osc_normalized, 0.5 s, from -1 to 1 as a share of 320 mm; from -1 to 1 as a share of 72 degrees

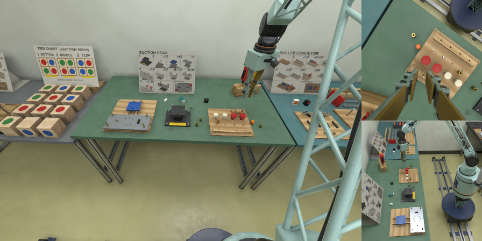R 774 -132 168, -2 -1 -100, -46 89 0, 22. Camera 60 214 673, 69 3 -72, 5 -100 0

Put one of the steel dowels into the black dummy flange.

[0.055, 0.065, -0.260, 0.001, -0.001, 0.024, 0.75]
